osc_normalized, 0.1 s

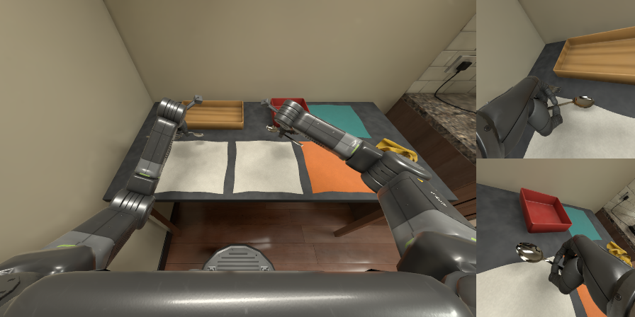R 583 -203 89, 10 7 -99, 73 -68 2, 0, tips 18 36 106, 19 51 108, 7 44 66, -10 41 58, -22 41 53. L 581 234 98, 9 -13 -99, -74 -67 2, 0, tips 17 -35 106, 19 -53 108, 6 -45 63, -10 -43 56, -22 -42 51. Base. Head 0 53. Camera 69 0 592, 60 0 -80, 0 -100 0

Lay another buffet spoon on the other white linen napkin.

[-0.020, 0.035, -0.018, -0.001, 0.000, 0.093, 1.00, 0.000, 0.000, 0.000, 0.000, 0.000, 0.000, 0.000, 0.000, 0.000, 0.000, 0.000, 0.000, 0.000, 0.000, 0.000, -0.021, -0.021, -0.008, -0.010, -0.005, -0.080, 1.00, 0.000, 0.000, 0.000, 0.000, 0.000, 0.000, 0.000, 0.000, 0.000, 0.000, 0.000, 0.000, 0.000, 0.000, 0.000, 0.000, 0.000, 0.000, 0.000, 0.000]
